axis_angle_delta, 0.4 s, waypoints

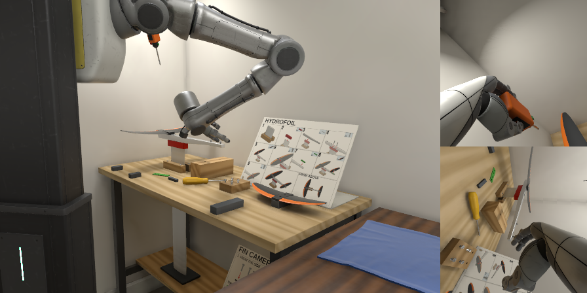R 417 -377 200, 39 -71 -58, 88 48 0, 67, tips 12 10 134, 25 97 135, 6 91 136, -11 43 71. L 730 -13 648, 39 -9 -92, -82 42 -39, 36, tips 14 -24 134, 26 -76 135, 7 -77 135, -12 -68 131. Base. Camera -829 -554 391, 97 14 -17, 15 -99 0

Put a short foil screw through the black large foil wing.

right position: 3.7 -4.7 2.4; rotation: 0.91 0.37 -0.20 22.1; gripper: 3.6; thumb: 0.2 1.6 0.0; index: 0.0 -1.7 0.0; middle: 0.0 -1.7 0.0; ring: 0.0 0.0 0.0
left position: 0.0 0.0 0.1; gripper: 2.1; thumb: 0.5 -3.7 -1.3; index: -0.3 2.0 -0.6; middle: -0.1 1.6 -0.6; ring: 0.0 0.0 0.0
base: 0.0 0.0 0.0
